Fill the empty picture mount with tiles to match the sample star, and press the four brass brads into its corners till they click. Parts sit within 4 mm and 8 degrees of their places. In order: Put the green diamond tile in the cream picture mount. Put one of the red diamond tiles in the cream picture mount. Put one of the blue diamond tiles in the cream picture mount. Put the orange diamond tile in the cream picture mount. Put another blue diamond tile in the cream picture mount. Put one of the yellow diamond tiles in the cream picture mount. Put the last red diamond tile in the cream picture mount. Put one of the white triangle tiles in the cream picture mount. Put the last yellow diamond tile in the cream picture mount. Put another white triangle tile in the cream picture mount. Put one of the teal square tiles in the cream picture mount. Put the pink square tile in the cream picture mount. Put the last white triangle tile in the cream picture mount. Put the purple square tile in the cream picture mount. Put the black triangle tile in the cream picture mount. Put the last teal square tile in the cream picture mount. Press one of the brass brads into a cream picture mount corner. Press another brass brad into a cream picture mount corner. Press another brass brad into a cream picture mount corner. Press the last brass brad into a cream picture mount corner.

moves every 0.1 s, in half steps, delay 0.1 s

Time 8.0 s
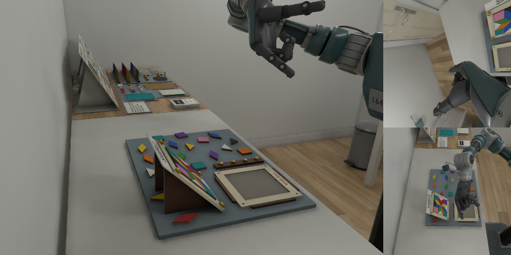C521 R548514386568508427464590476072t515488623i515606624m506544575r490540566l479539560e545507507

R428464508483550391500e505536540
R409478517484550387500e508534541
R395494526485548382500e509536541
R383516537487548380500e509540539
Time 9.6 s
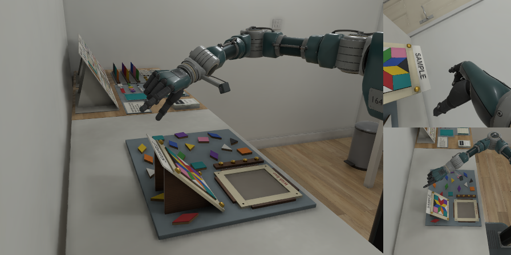C521 R479569440445580477470455416072t515488623i515606624m506544575r490540566l479539560e558531539

R536564574503540444500
R530542567507534459500
R525528562509530469500
R523520556510526473500
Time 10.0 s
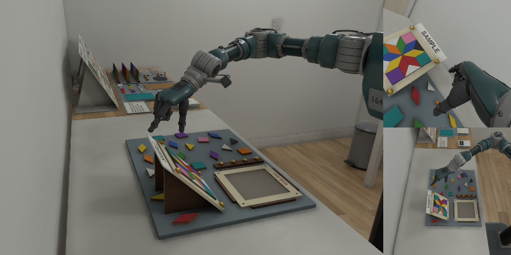C521 R487585458479597490431477431072t515488623i515606624m506544575r490540566l479539560e564532545

R521516546509522477500
R519514539506520482500
R517510531505516487500
R513506522504512491500
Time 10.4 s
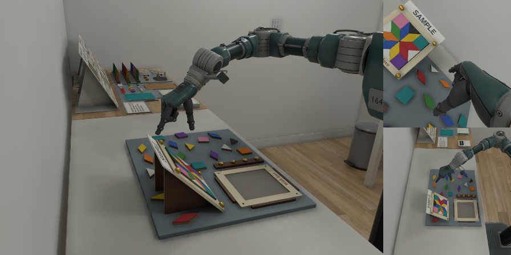C521 R492589469495600497417494445072t515488623i515606624m506544575r490540566l479539560e567532548

R511502512503506493500
R507500504
R502498500502500500500
hold
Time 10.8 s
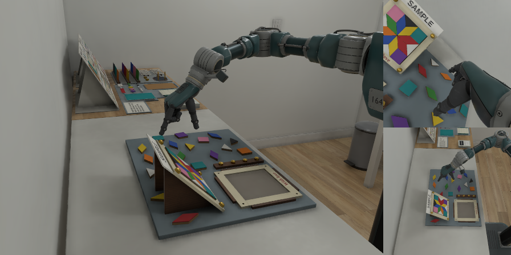C521 R494590473500600499414500449072t515488623i515606624m506544575r490540566l479539560e568532549

hold
R504500499
R504502499t500505501i500495501
R506508499500502500500t500511502i500489502
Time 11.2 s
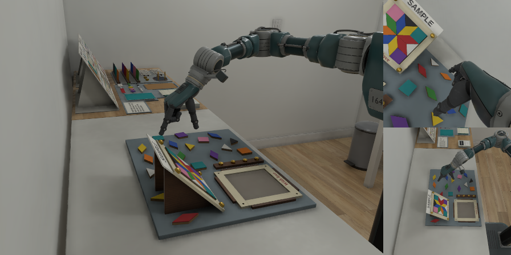C521 R494590473500600500414500449072t515488623i515605624m506544575r490540566l479539560e568531548

R505526497t500512501i500488501
R505550497t500511499i500487494
R501564498t500510494i500489490
R502568500t500511487i501488483
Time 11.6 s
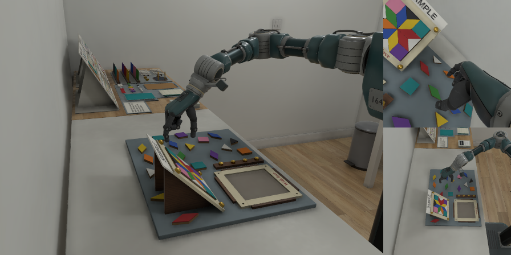C521 R495598472500600500413500450047t515503624i515587622m506544575r490540566l479539560e568533548

R502560500t501511484i501489488
R504542499t501509488i501490493
R504524499t501510494i500497499
Rt500503498i501496500
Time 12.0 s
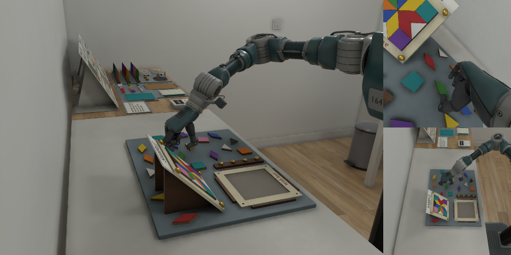C521 R495610473500600500413500450026t517517608i517573608m506544575r490540566l479539560e566537547

Rt500504499i500498500
R501498498
Rt500499500
R504504499t500502499i501495498m500500498r500501498l500500499
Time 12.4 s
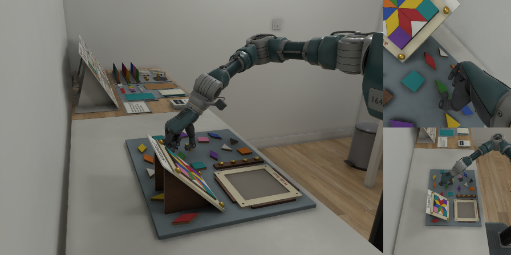C521 R495610472500600500413500450020t517522606i517571608m506544575r490540566l479539560e566537546

R504512501500498500500t500501500i500499500m501500500r500501500l500499500
R505518503500496500500t500504499i500497499m500500499r500500499l500500499
R504518501t500500501i499502501m500500501r500500501l501500500
R506514501500498502500
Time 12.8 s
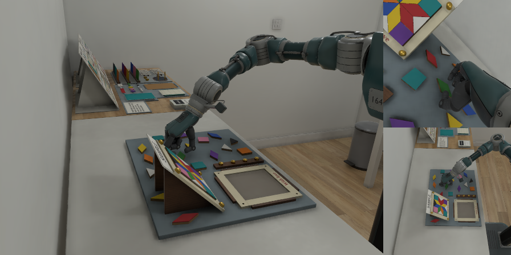C521 R495613473500600500414500449018t517523606i517569607m506544574r490541566l478539559e566538546

hold
Ri500501500
hold
R501500498
hold
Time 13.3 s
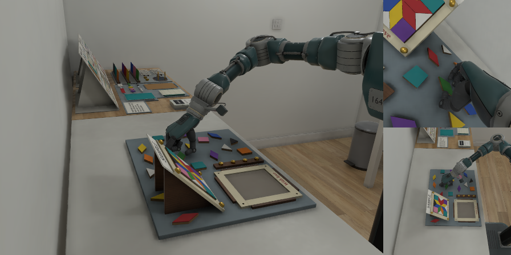C521 R496615473500600500415500448019t517523607i517571608m506544574r490540566l479539559e566539547

R501502498
R502502500
R504504499
hold
